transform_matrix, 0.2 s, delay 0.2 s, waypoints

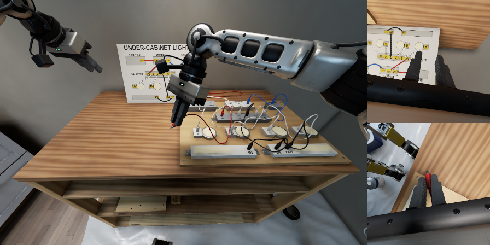R 400 76 161, -31 28 -91, 66 75 0, 11. L 531 399 256, 58 -5 -82, 8 100 0, 26. Base. Head 8 41. Camera 123 13 399, 75 11 -66, 15 -99 0
right matrix: -0.686 0.660 -0.308 0.400 0.599 0.752 0.275 0.076 0.413 0.004 -0.911 0.161; gripper: 0.011
left matrix: -0.812 0.085 0.577 0.531 0.071 0.996 -0.047 0.399 -0.579 0.003 -0.816 0.256; gripper: 0.026
base: 0.000 0.000 0.000
head: 0.148 0.717

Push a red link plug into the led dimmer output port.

right matrix: -0.857 0.497 -0.138 0.447 0.490 0.868 0.082 -0.008 0.160 0.002 -0.987 0.227; gripper: 0.000
left matrix: -0.814 0.080 0.575 0.531 0.067 0.997 -0.044 0.399 -0.576 0.002 -0.817 0.256
